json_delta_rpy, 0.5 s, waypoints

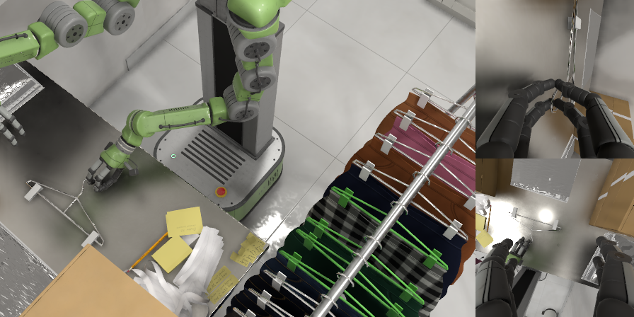R 671 -214 353, 9 12 -99, 30 -95 -9, 126, tips 18 -74 147, 18 74 147, -18 74 147, -18 -74 147. L 548 -37 34, 81 -13 -58, 57 -10 82, 0, tips 18 6 146, 18 -6 147, -18 -6 147, -18 6 147. Camera 944 830 1905, -36 -28 -89, -63 78 1

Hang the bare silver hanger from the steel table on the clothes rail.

{"right": {"rotation": {"roll": 0.0, "pitch": -0.1, "yaw": 0.0}}, "left": {"position": {"x": -21.2, "y": 5.7, "z": 20.0}, "rotation": {"roll": 0.3, "pitch": 0.0, "yaw": 0.2}, "thumb": {"thumb_x": 0.0, "thumb_y": -3.4, "thumb_z": -1.5}, "index": {"index_x": 0.0, "index_y": 5.4, "index_z": -2.2}, "middle": {"middle_x": 0.0, "middle_y": 6.6, "middle_z": -2.7}, "ring": {"ring_x": 0.0, "ring_y": -6.2, "ring_z": -2.6}}}
